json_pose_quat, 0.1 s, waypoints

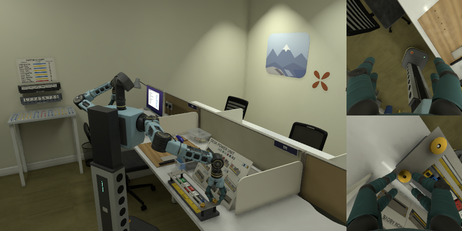R 16 -709 840, -1 0 -100, -27 96 0, 30, tips 19 -23 131, 19 23 131, -19 23 131, -19 -23 131. L 309 321 1127, 0 1 -100, 34 -94 -1, 112, tips 19 66 131, 19 -66 131, -19 -66 131, -19 66 131. Base. Camera -1107 -1225 1672, 79 55 -28, 57 -82 -2
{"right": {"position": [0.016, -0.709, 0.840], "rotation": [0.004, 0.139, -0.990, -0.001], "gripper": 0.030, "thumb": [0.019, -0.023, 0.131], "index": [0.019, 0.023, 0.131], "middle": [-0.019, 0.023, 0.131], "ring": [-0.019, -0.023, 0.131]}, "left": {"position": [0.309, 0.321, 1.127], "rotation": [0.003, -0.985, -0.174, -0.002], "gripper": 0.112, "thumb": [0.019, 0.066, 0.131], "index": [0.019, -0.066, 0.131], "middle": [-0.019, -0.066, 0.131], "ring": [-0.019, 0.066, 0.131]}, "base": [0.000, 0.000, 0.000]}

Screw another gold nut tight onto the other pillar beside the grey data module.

{"right": {"position": [0.016, -0.712, 0.840], "rotation": [0.004, 0.083, -0.997, -0.002], "gripper": 0.017, "thumb": [0.019, -0.015, 0.131], "index": [0.019, 0.016, 0.131], "middle": [-0.019, 0.017, 0.131], "ring": [-0.019, -0.015, 0.131]}, "left": {"position": [0.309, 0.322, 1.127], "rotation": [0.002, -0.985, -0.174, -0.001]}}
